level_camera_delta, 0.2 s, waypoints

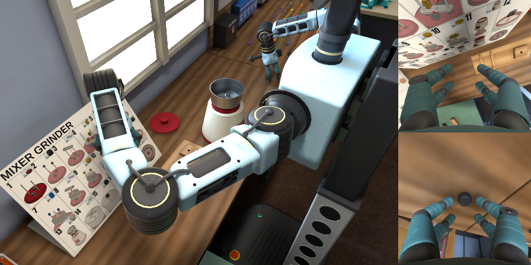R 341 794 1182, 30 96 0, -1 0 100, 36, tips 19 -26 131, 19 26 131, -19 26 131, -19 -26 131. L -216 614 546, 1 100 -1, 76 0 65, 43, tips 19 30 131, 19 -30 131, -19 -29 131, -19 30 131. Base. Camera 815, 0 70 71, 100 0 0

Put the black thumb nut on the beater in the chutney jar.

R500500500500500500493t500506500i500494500m500494500r500506500 L500500500500500500501t500500500i500500500m500501500r500500500 B500500500
